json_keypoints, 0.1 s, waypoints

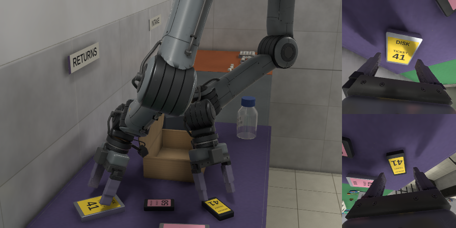R 62 139 54, -36 23 -91, -55 -84 0, 75. L 339 278 54, 25 34 -91, -81 58 0, 94. Base. Camera -318 1109 640, 44 -83 -33, -88 -47 0
{"right": {"points": [104.5, 111.4, 162.8, 87.9, 178.6, 53.9, 35.7, 99.2, 54.3]}, "left": {"points": [309.8, 236.9, 162.5, 293.0, 311.2, 53.7, 385.5, 245.1, 53.7]}, "base": [0.0, 0.0, 0.000]}

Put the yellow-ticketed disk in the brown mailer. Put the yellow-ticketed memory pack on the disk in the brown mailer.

{"right": {"points": [98.6, 115.2, 132.6, 82.4, 182.6, 23.8, 30.7, 102.9, 23.6]}, "left": {"points": [313.1, 243.9, 132.1, 297.4, 318.4, 23.3, 389.0, 251.1, 23.4]}, "base": [-0.3, -0.4, 0.000]}
